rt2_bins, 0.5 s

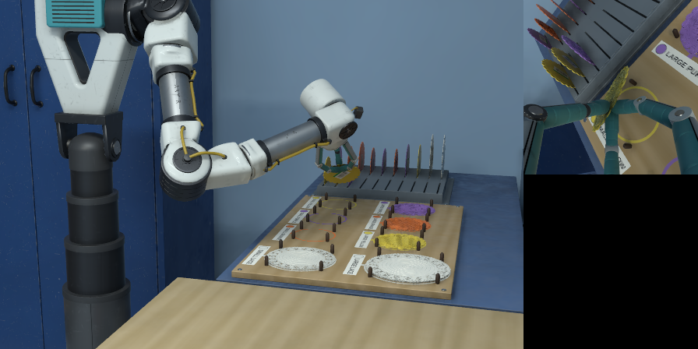R 279 -545 899, 75 -1 -66, -65 -20 -73, 0, tips 0 -7 199, 5 3 199, -3 3 199. Base. Camera -1578 -878 1300, 94 27 -22, 28 -96 0

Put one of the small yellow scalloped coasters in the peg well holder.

0 126 132 73 150 130 110 242 128 125 129 131 130 130 124 130 130 128 128 128
